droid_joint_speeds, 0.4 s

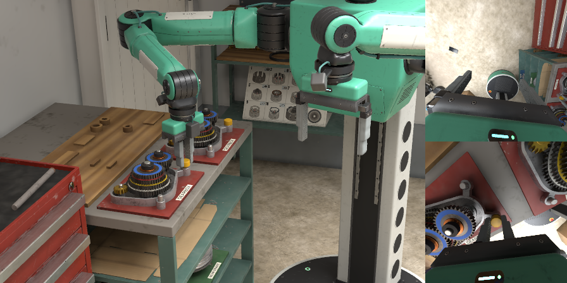R joints 89 64 -100 125 -96 82 -23, 459 -290 50, 0 -1 -100, -99 10 0, 24. L joints 115 34 -101 76 -71 98 -139, 675 236 307, 0 0 -100, 0 -100 0, 110. Torso joints 600. Base. Camera 1765 771 836, -74 -55 -40, -58 81 -3

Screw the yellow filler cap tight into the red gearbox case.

[-0.04, -0.01, 0.05, -0.01, 0.01, 0.03, 1.98, 1.00, 0.00, 0.00, 0.00, 0.00, 0.00, 0.00, 0.00, 0.00, 0.001, 0.000, 0.000, 0.000]
